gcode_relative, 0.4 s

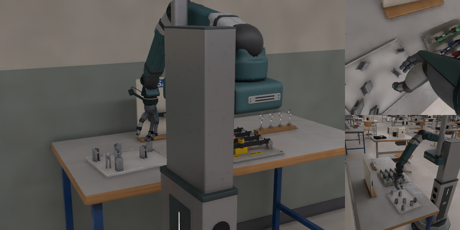R -34 561 102, -56 -21 -80, 75 27 -60, 44, tips 15 17 124, 21 77 125, 4 76 125. Base. Camera -690 -1021 593, 44 87 -23, 89 -45 -1

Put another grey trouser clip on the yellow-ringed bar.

G91 G1 X-2.5 Y-3.5 Z-42.0 A0.0 B0.0 C0.0 S44.7
